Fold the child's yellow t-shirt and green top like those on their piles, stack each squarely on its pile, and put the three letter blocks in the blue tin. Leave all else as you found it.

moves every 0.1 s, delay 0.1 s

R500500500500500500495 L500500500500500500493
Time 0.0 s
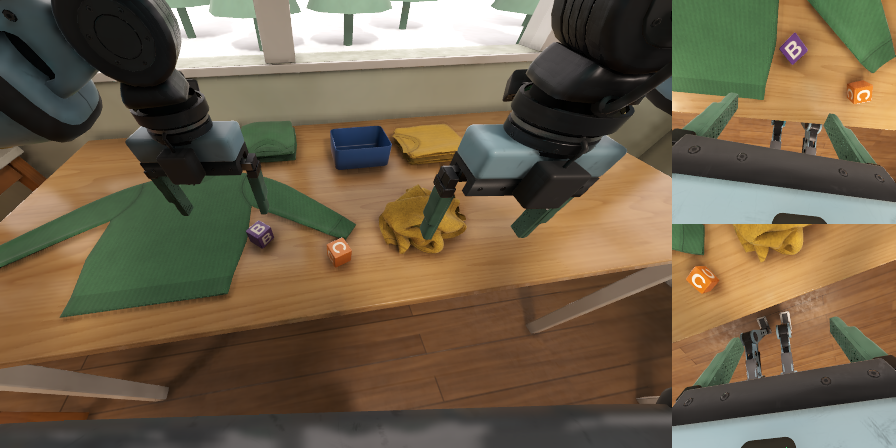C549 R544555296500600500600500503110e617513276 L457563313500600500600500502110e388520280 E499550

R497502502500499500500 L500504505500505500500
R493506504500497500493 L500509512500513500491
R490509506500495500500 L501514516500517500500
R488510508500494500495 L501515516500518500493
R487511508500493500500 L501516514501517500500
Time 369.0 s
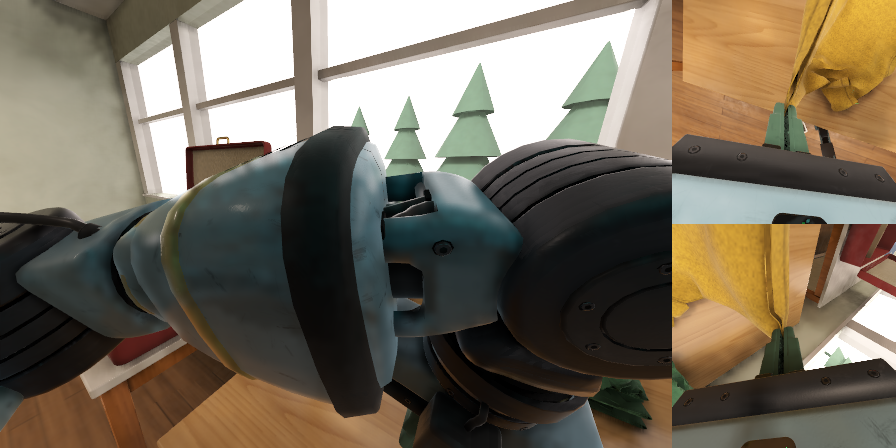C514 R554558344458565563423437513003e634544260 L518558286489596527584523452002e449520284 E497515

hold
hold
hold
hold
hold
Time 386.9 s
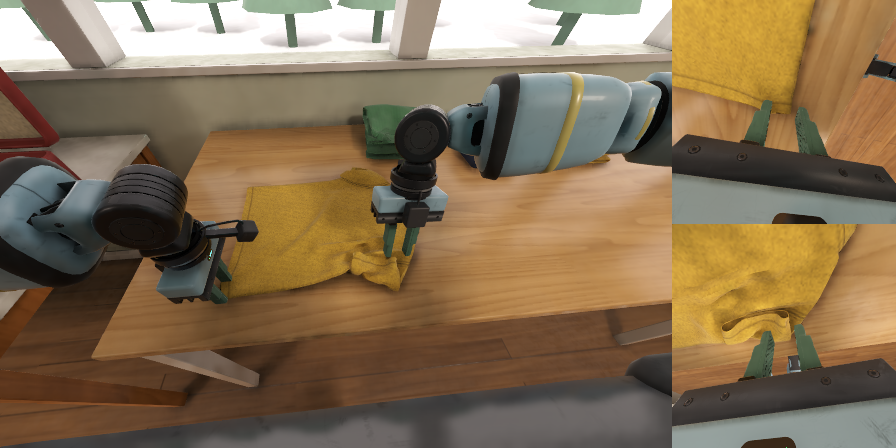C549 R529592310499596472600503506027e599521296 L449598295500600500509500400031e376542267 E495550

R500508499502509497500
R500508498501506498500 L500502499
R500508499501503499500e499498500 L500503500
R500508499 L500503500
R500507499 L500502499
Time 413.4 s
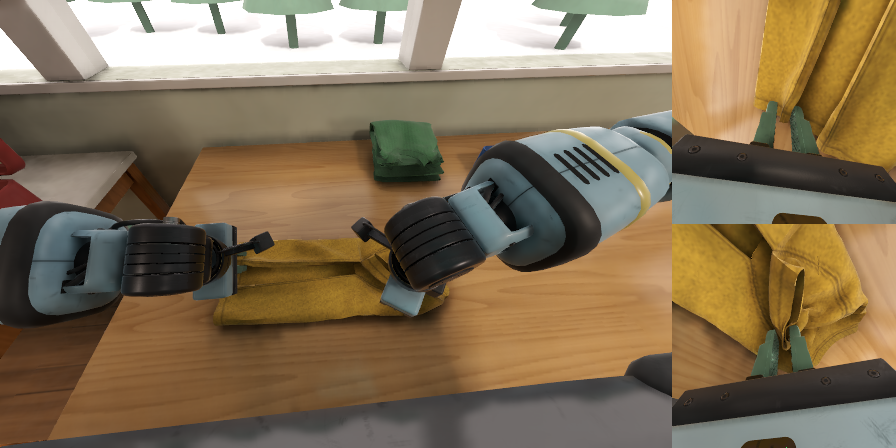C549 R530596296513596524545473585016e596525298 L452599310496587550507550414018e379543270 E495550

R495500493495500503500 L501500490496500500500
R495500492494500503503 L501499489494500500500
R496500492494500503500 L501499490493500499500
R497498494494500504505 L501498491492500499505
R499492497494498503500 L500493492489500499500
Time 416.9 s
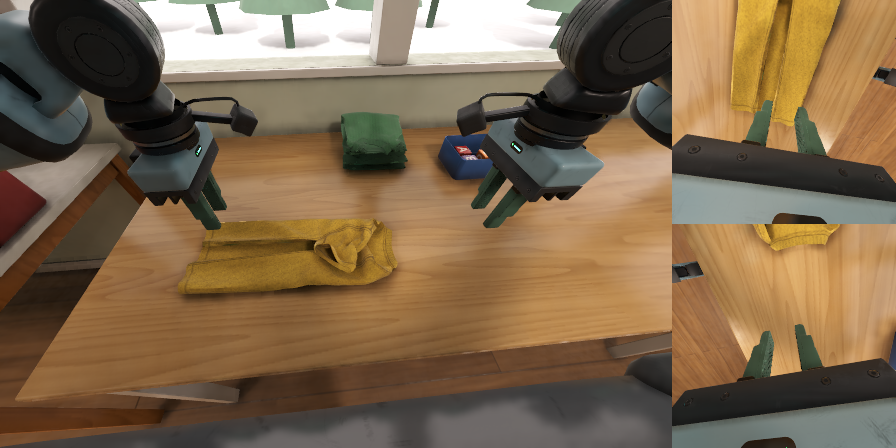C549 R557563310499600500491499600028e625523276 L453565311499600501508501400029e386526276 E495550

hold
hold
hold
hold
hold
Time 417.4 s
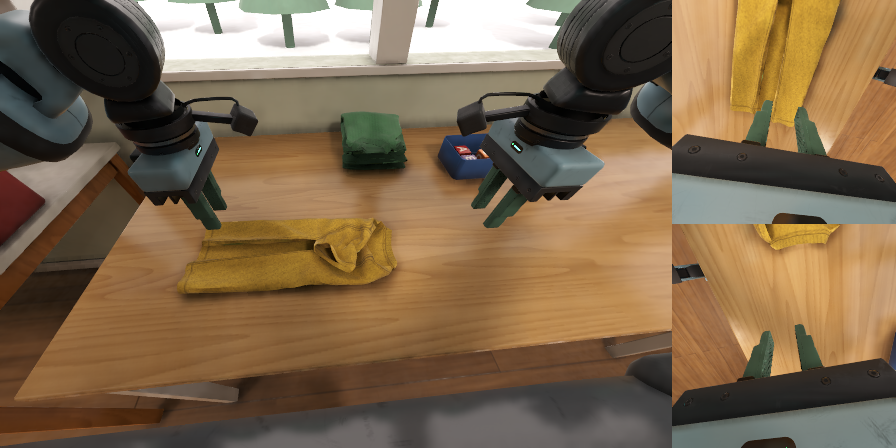C549 R557563309500600500491500600028e626523276 L454565311499600500508500400029e386526276 E495550

hold
R494502510500492500500 L516501498500492500500
R489503519500485500503 L532502495500485500503
R487505523500483500500 L537503495500483500500
R487505522500483500500 L535503495500483500500
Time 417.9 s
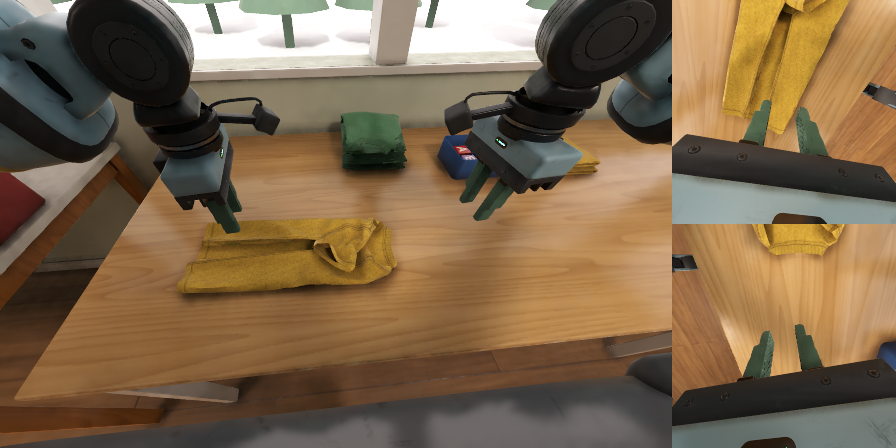C549 R553564316500600500474500597031e621523281 L464566309499600500526501403032e394525281 E495550

R487505521500483500500 L534503495500483499500e524494513
R488505520501483500500 L534503496500483499500e525493512
R488505519501483500500 L533504496500483499500
R488506518500484500500 L532504496500483499503
R488506517500484500500 L529504497500484500500
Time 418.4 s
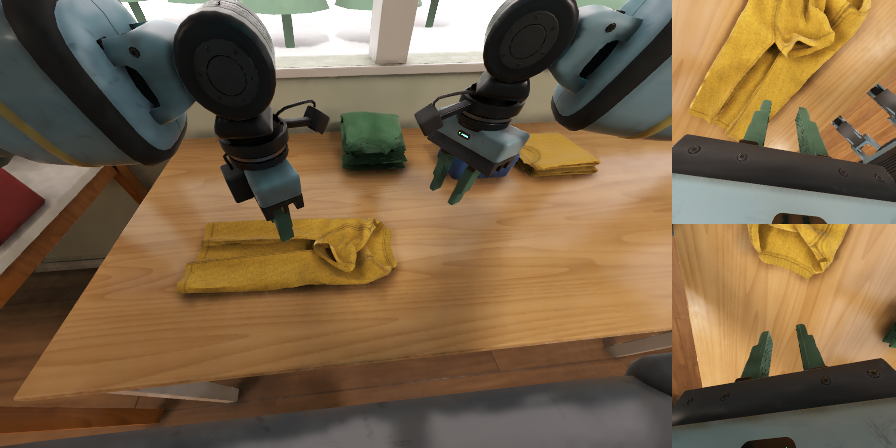C549 R546567327500600500444500583031e612525289 L483568307500600500556500417033e408522287 E495550

R489506515501484500500e487501509 L528505497500485500500
R489507513501485500500e488501508 L528505497500484499500
R489507511500485500500e489501507 L527505498500484499500
R490507509500485500500 L525505499500485500500
R490506508501485500500 L523505499500486500500
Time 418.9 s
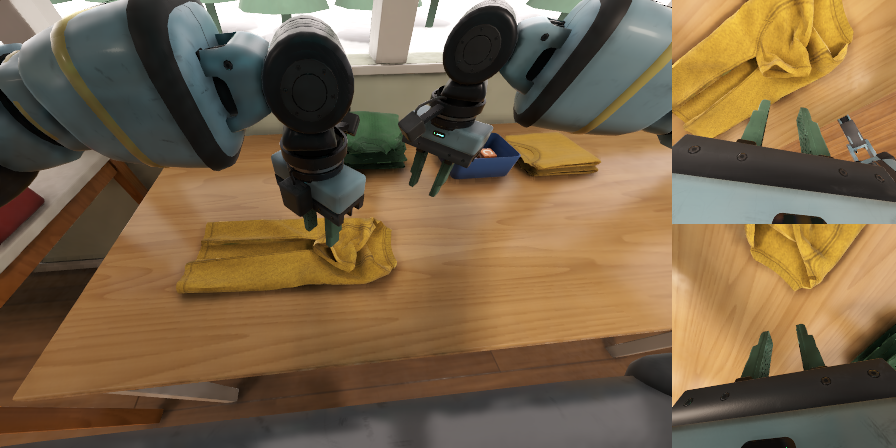C549 R540570334500600500423500563031e606525293 L498570305500600500578500437035e422521291 E495550

R490507506501486500500 L522505499500486499500e521496503
R490508505500486500500 L521506499500486499500
R491509504500486500500 L521506500500486500500
R491508504500486501500 L520507500500486500500
R491508504500487501500 L519508500500486500500
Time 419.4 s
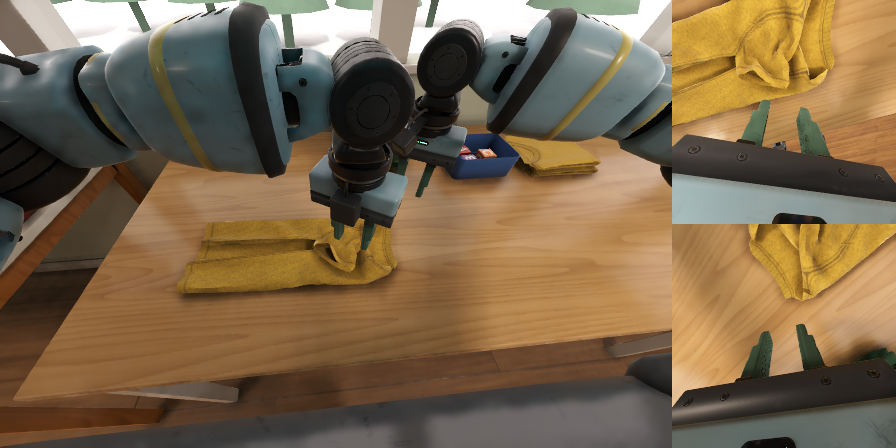C549 R535575337500600500408500540031e601528296 L509574305500600500592500460035e433521293 E495550

R490510503500487500500 L518508501500487500500
R491510503500487500500 L518508501500487499500
R492510503500487500500 L517509501500487499503
R492511502501487500500 L516509502500488500500
R492511502501487500503 L516509502500488500500
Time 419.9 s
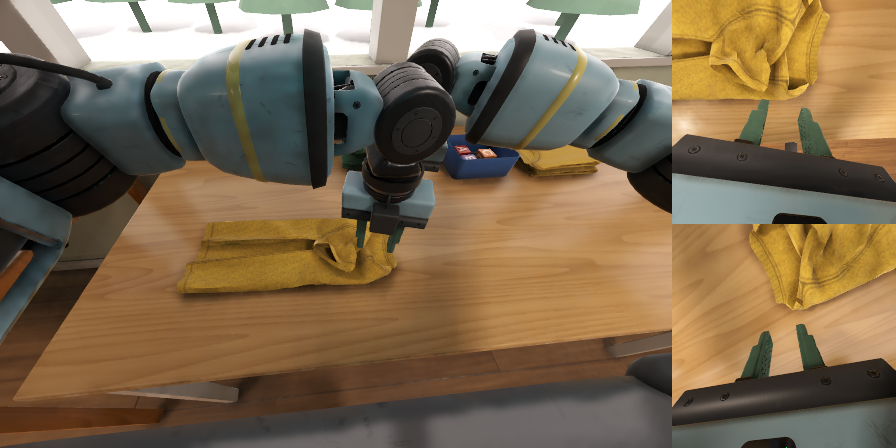C549 R530580338500600500401500516031e597531299 L519579306500600500599500484038e442523293 E495550

R492511502500488500500e493501503 L515510502500488500500
R493512502500488500500 L513510503501488500500
R493512501500488500500 L512510503501488500500
R494511501500490500500 L511510503500489500500
R496506501500494500500 L506506503
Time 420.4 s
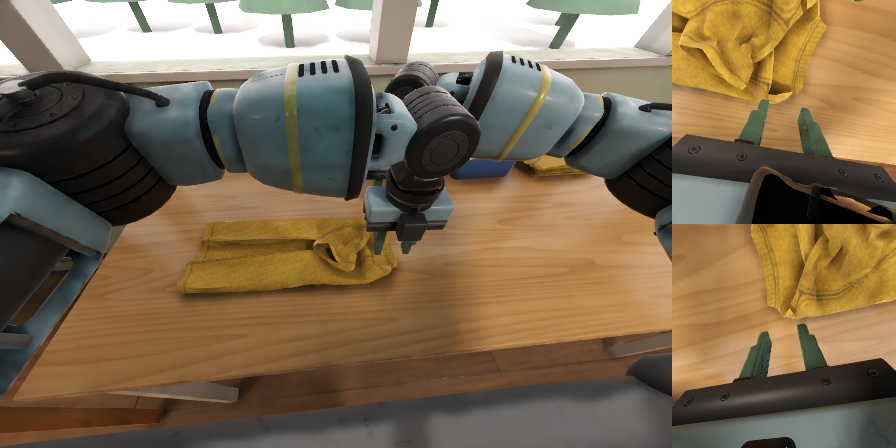C549 R526586339500600500400500495034e594533300 L526584307500600500600500505038e449525293 E495550

R499502500 L502502501500498499500
hold
hold
R499506497498496500500 L499506498502504501500e501498500
R497512495497492500497 L499513497504508501497e500499500
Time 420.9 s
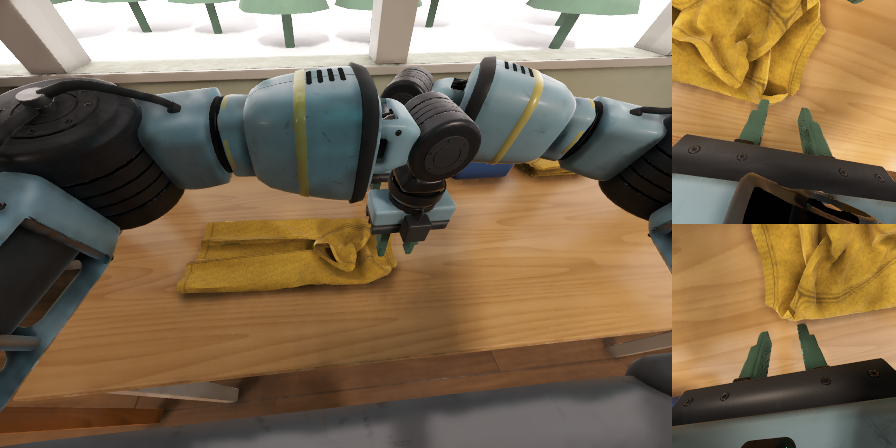C549 R525588339500600499401500489034e593535300 L526586307500600501600500507038e450526293 E495550

R497513495496492500500 L499515496504508501500
R498512495496493500500 L499514497503507501500
R498511497498495501500 L499513497503505500500
R499511498499497500500 L500512498502503500500
R500510499 L500511499
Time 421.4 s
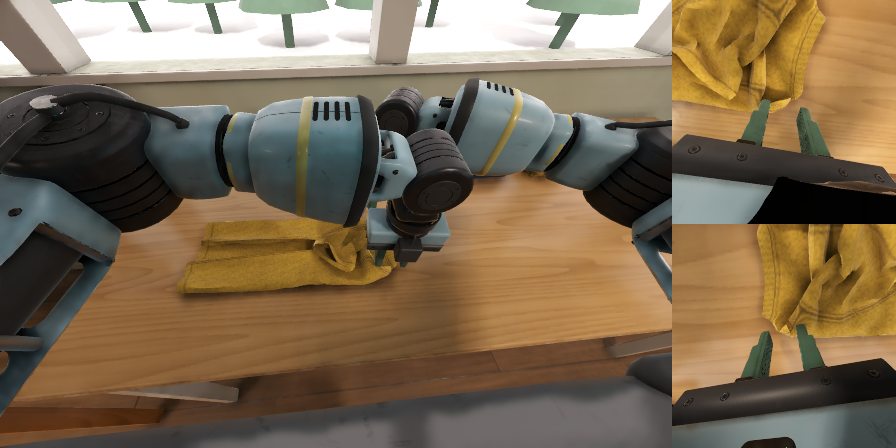C549 R524595336500600494403499478031e591538301 L526593305499600507600501496035e450528293 E495550

R500509500 L500511500
R500508500 L500510500
R500508500 L500510500
R500507500 L500509500
R500506500 L500508501
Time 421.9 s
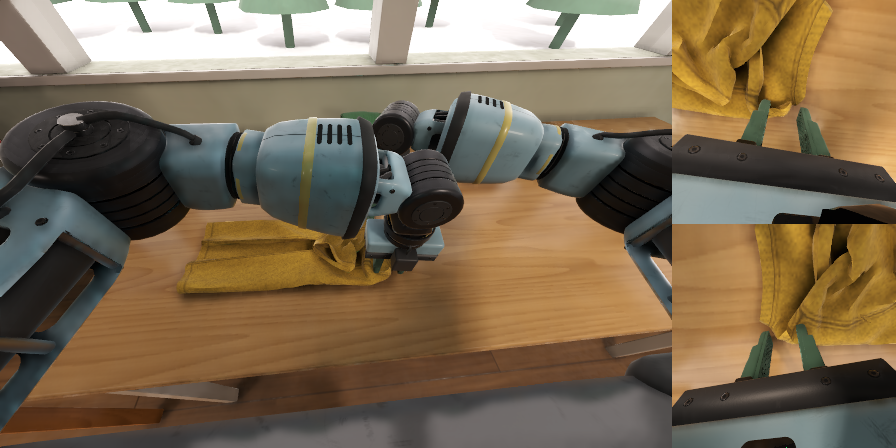C549 R524599336501600493403499477031e591541301 L526599305499600507600501495035e450531294 E495550

hold
L500501500
hold
R500500500
L500501500
R500502500 L500502500
R500503500 L500503500
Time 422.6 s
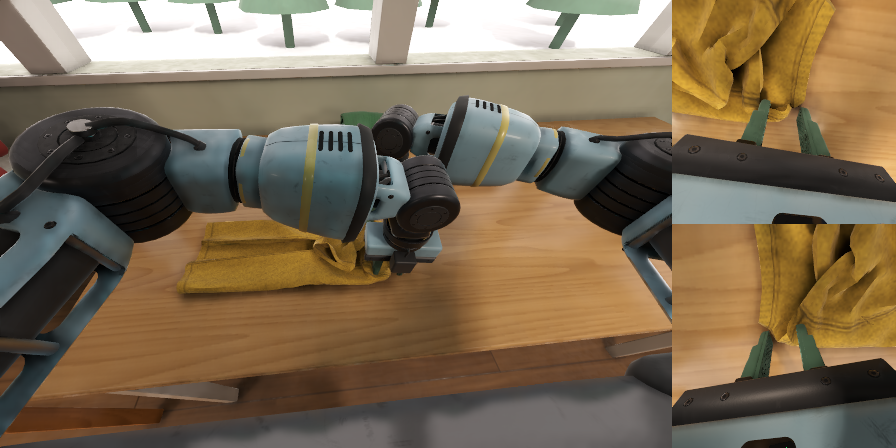C549 R524600336501600494403499477031e591541301 L526600305499600507600501495035e451532294 E495550

R500504500 L500503500
R500504499 L500503500500501500497
R500503499 L500503500500501500508
R500503500499500500490 L500503500500500500491
R499504500499500500490 L499503501500500500490
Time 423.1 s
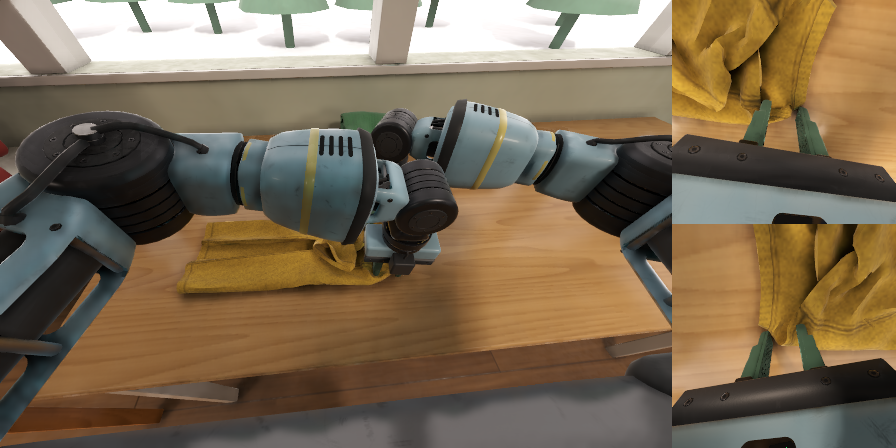C549 R524601336500600494403499477031e591542301 L526601305499600507600501494033e451533294 E495550

R498503499500500500490 L497503501500500500490
R497503499 L496503501
R497504499500500500492 L496503501500500500491
R496503498 L495503501
R497504499 L496503500500500500495
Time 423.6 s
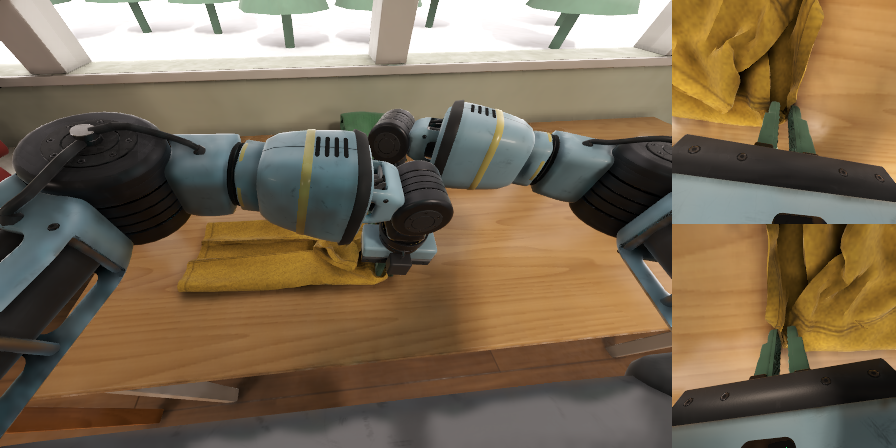C549 R523602336500600494403498478009e590542302 L524602306499600507600501495010e449533294 E495550

R497504499499500499495 L496503500500500500495
R497503499 L496503500
hold
L498503501
L498504501500500500490
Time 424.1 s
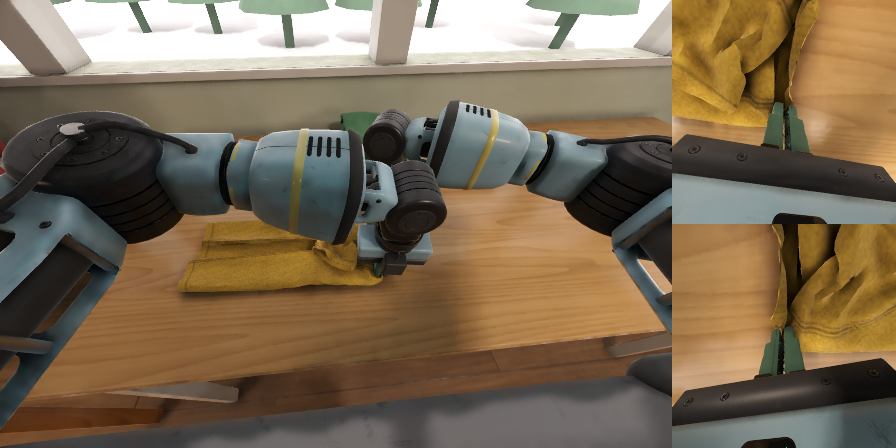C549 R521602336500600493403499478004e589542302 L523602306499600507600501495004e448533294 E495550

R499504500
hold
hold
R499497500 L499497501500499500500
R498490500 L498490501500498500500
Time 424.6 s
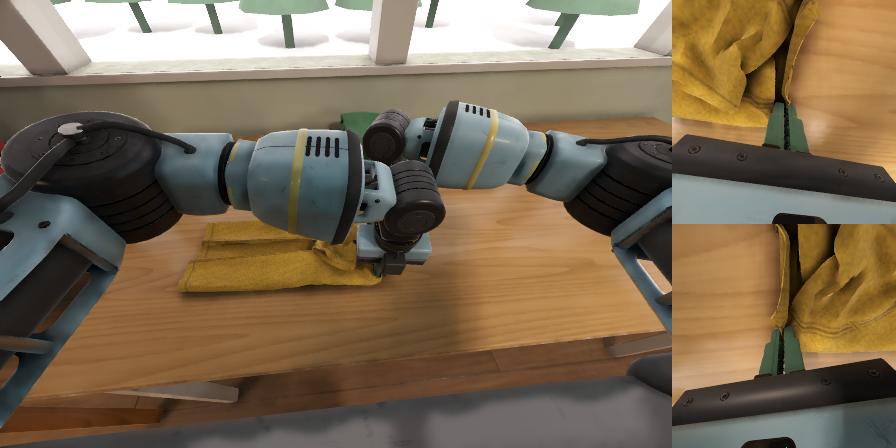C549 R521601335501600493403499478004e589542302 L523601306499600507600501495003e447533294 E495550

R498485500500501500500 L498485500
R497483500500502500500 L497482499501499500500
R497481500500502500500 L497481499501498500500
R496481500 L496481500
R494480500500502500500 L494480500500498500500
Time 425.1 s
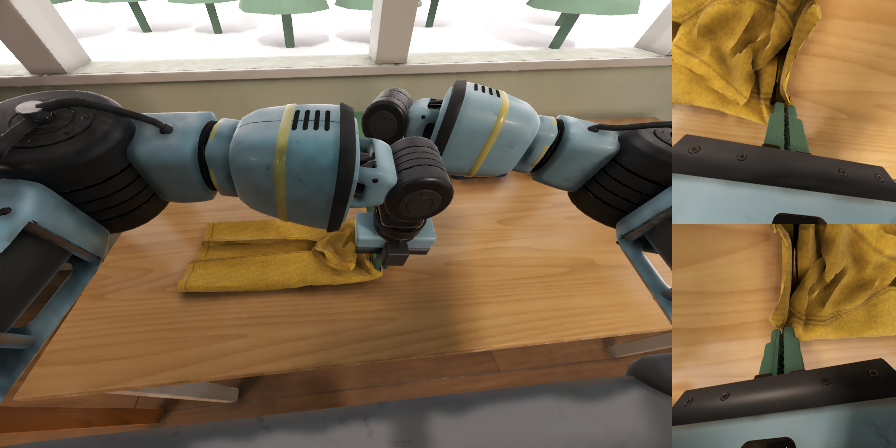C549 R520592335500600493402499480004e588538302 L521592306499600508600501498003e445528294 E495550

R492478500 L492478500501497500500e492485498
R489477499501502500500 L489477499501497500500e488482497
R486477499501503500500e489486502 L487477500501498500500
R485479499501503499500e486485502 L485479499500498500500
R484478500e486485501 L485479500500498500500
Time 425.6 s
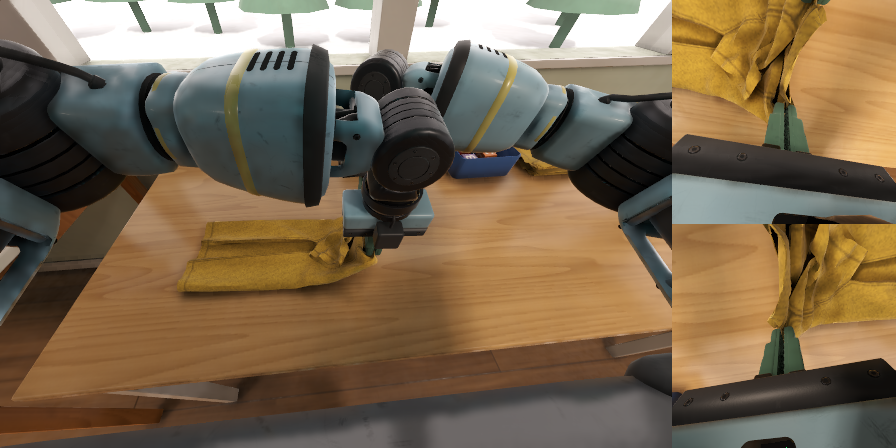C549 R514580335500600494401499484004e584533303 L516580305499599510600501502003e440521293 E495550

R485483499501502500500 L485483499500498500500
R485484499 L485484499500498500500
R484485499500502500500 L484485499500498500500
R483486499500502500500 L483486499500498500500
R483488500501502500500 L482488499500498500500
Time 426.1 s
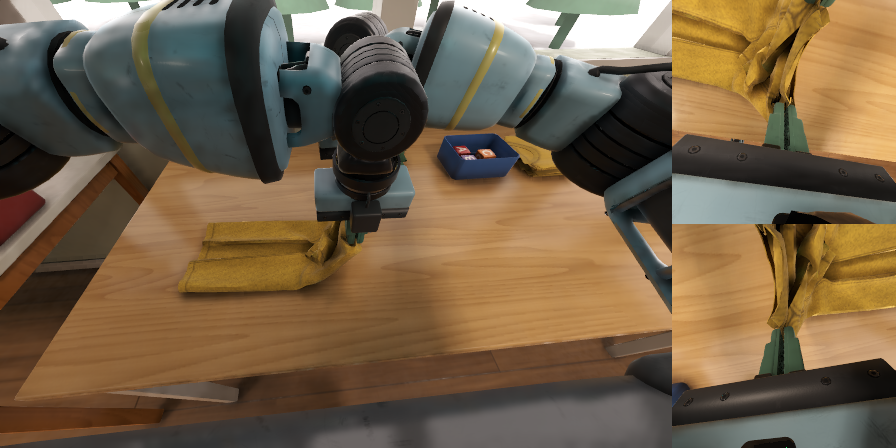C549 R505572335500600495401500488004e576527304 L507572305499599510600500506003e431516291 E495550

R483489499 L483488499500498500500
R482490499501502500500 L482489499500498500500
R482491499 L482492499
R489495500 L489496499
R496498500
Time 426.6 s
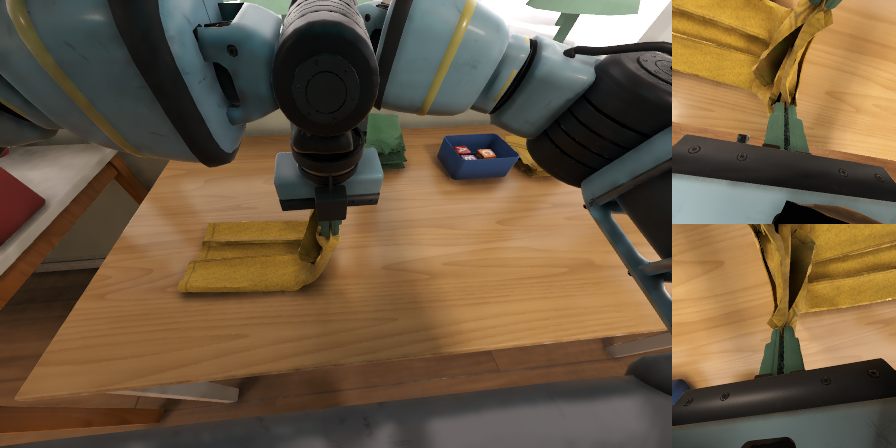C549 R496566334500600496400500491004e566524304 L497566305499599511600500509003e421513289 E495550

L501500500
hold
hold
hold
L500500500
hold
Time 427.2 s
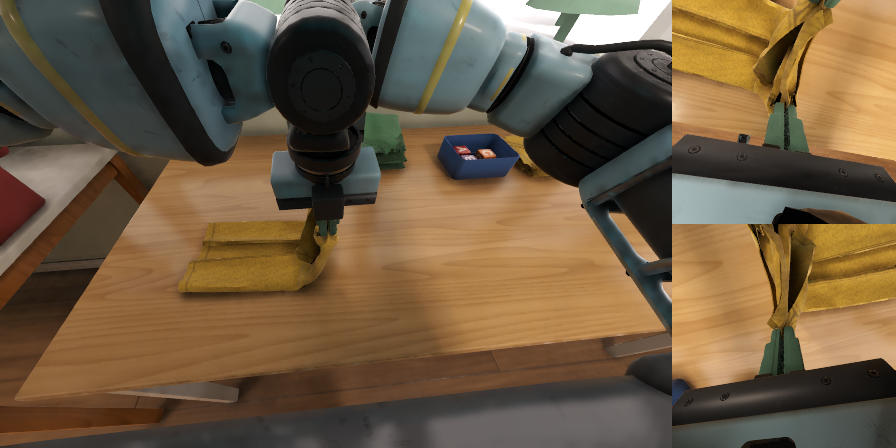C549 R496566334500600497400500491004e565524304 L497566305499599510600500509003e421513289 E495550

B500504500
B500509500
B501515500
B501521500
B501526500
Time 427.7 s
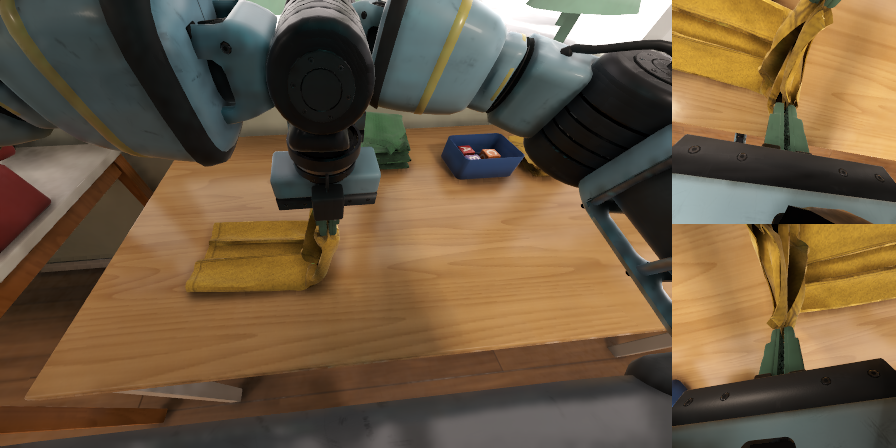C549 R496566334500600496400500491004e565524304 L497566305499599510600500509003e421513289 E495550

B501530500
B501533500
B501535500
B501534500
B501533500
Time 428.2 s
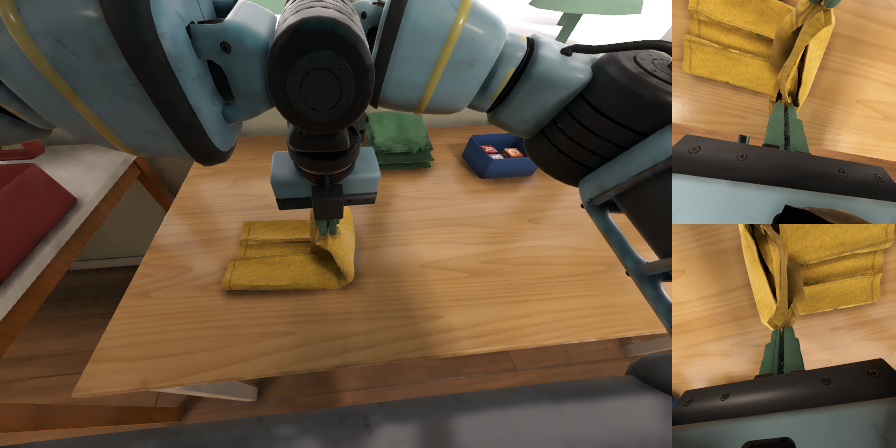C549 R496566334500600497400500491004e566524304 L497566305499599510600500509003e421513289 E495550

B501531501
B501528501
B500523500
B500518500
R502500500 B500512500
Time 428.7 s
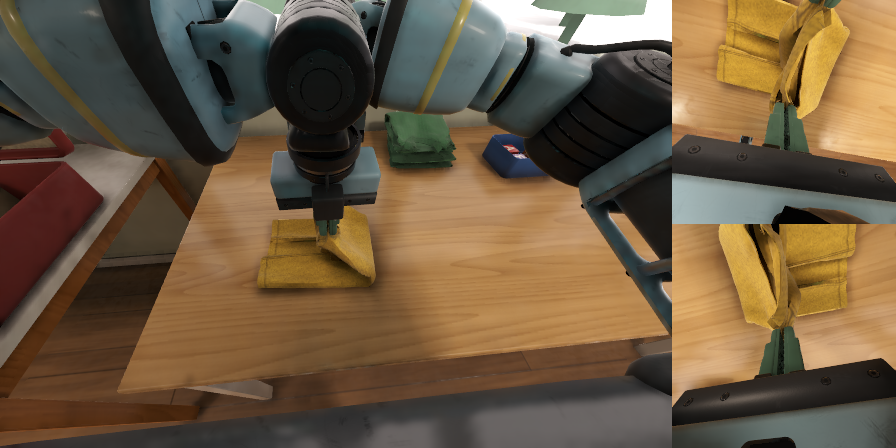C549 R496566334500600497400500491004e566524304 L497566305499599510600500509003e421513289 E495550

B500505500
hold
hold
hold
hold
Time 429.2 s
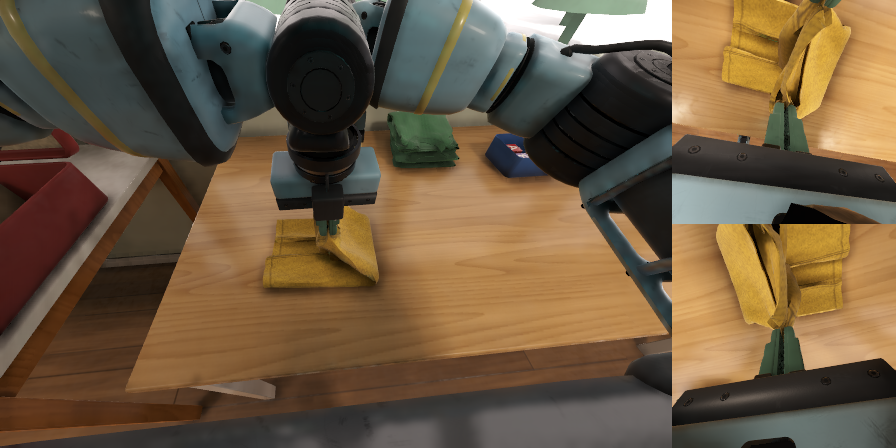C549 R496566334500600497400500491004e565524304 L497566305499599510600500509003e421513289 E495550

hold
hold
hold
R492504500501502498500 L493505500501499497500
R485509500502503496500 L485509500502498494500
R482512500503503495500 L481511500503498492500
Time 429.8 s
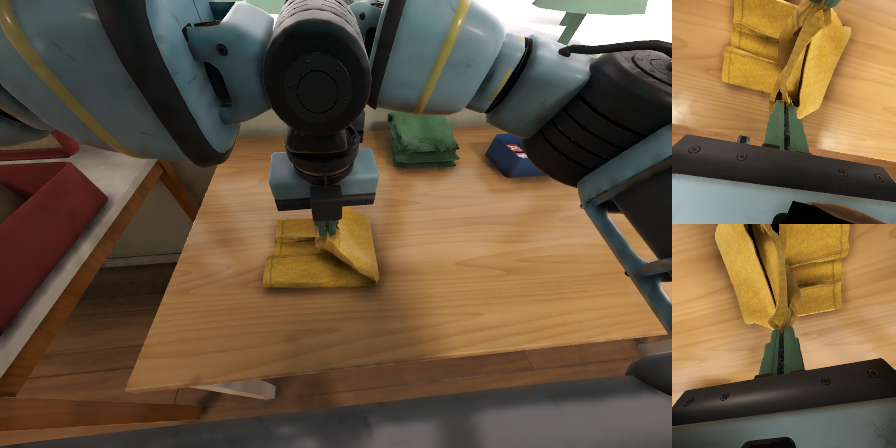C549 R493567334502600497400502492004e561524304 L495567305502599512599497510003e415515288 E495550

R483513500503504495500 L483512499502499492500
R485513500502503496500 L485514499501499492500
R486514500502502496500 L486514500501499492500
R487516500502502495500 L486515500501499492500
R487518500501502495500 L487517500501499492500
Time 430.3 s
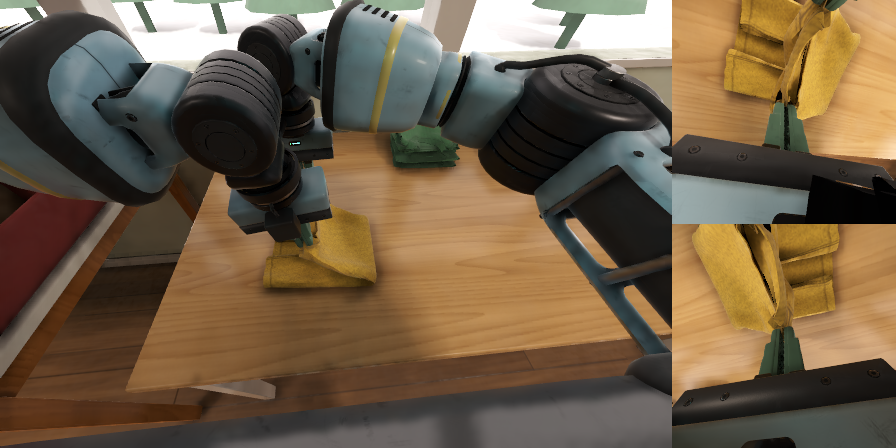C549 R485575334511599501401511498004e549527303 L487575304517597515598481511003e399524284 E495550

R488519500501502495500 L488519500501499492500
R489519500501502495500 L488520499500500492500
R490519500500502496500 L489519499500500492500e477516486
R491518500501501496500e482505495 L491518500500500493500
R493516500501501497500 L493516500500500494500
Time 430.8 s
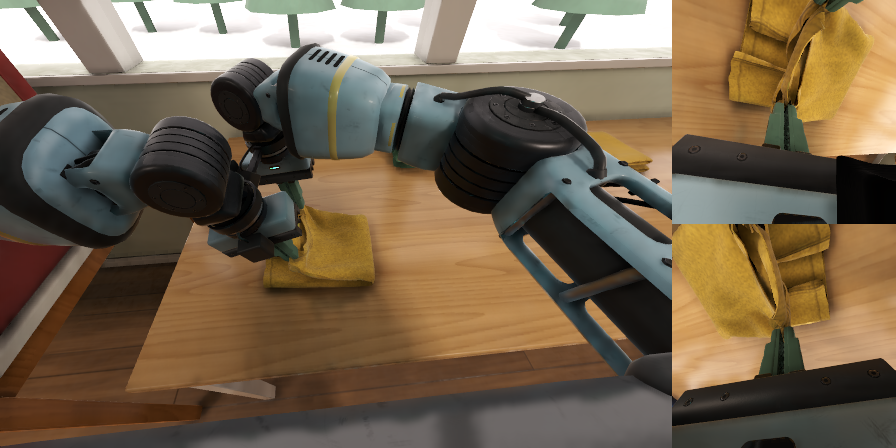C549 R479585334520598501402520502004e538531301 L480585304531594516594467512003e387533277 E495550

R493513500501501498500 L494514500501500495500
R494513500500501498500 L494514500501500496500
R495512500 L495512500500500496500
R496511500500500499500 L496511500500501497500
R498510500 L497510500500501498500
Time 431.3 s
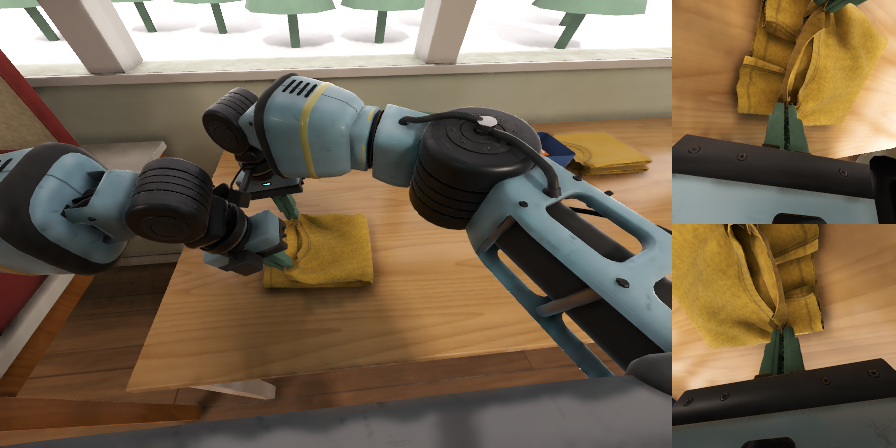C549 R476592334523597502403523503004e533535300 L478592304539591516591459512003e382539273 E495550

R499506500 L499506500
R499502500 L499502500501500499500
L500500500
hold
hold
